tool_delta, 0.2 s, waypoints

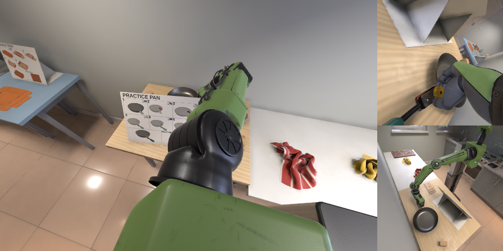R 105 631 662, -1 94 34, -97 8 -24, 26, tips 15 26 124, 24 66 125, 7 66 125, -10 40 61. Base. Head -74 56. Camera 702, 0 83 56, 100 0 0

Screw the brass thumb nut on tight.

R498500501508519530485t500506499i499496499m500498499r500501498 B500500500
